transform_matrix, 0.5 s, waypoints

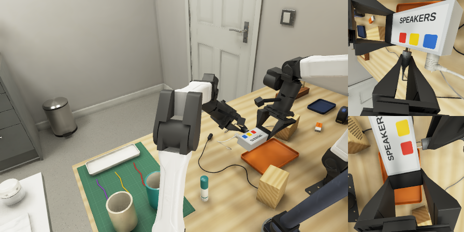R 275 -175 129, 1 35 -94, 98 19 8, 52. L 312 -115 142, -12 -70 -70, -1 71 -71, 15. Camera -211 353 644, 78 -31 -54, -41 -91 -8
right matrix: -0.212 0.977 0.010 0.275 0.916 0.195 0.350 -0.175 0.340 0.083 -0.937 0.129; gripper: 0.052
left matrix: -0.993 -0.011 -0.120 0.312 0.077 0.706 -0.704 -0.115 0.092 -0.708 -0.700 0.142; gripper: 0.015

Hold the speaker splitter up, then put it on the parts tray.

right matrix: -0.210 0.978 0.006 0.273 0.917 0.194 0.347 -0.176 0.338 0.079 -0.938 0.129; gripper: 0.042
left matrix: -0.988 -0.056 -0.142 0.311 0.070 0.657 -0.751 -0.115 0.135 -0.752 -0.645 0.140; gripper: 0.005
